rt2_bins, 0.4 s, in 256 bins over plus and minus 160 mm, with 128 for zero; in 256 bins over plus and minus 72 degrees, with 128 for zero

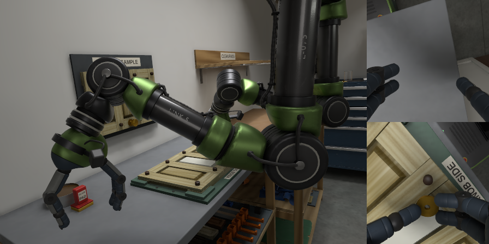R 357 -46 51, 1 -1 -100, -81 59 -1, 15, tips 0 -16 129, 12 16 131, -12 16 131. L 390 440 92, 0 1 -100, 36 93 1, 74, tips 0 46 146, 12 -45 147, -12 -45 146. Base. Camera 3 678 320, 56 -81 -19, -83 -55 -9

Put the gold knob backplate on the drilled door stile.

0 121 148 118 128 128 129 255 128 128 128 128 128 128 128 128 128 128 129 128 128 128 128 105 128 128 128 128 128 128 128 128 128 128 128 128
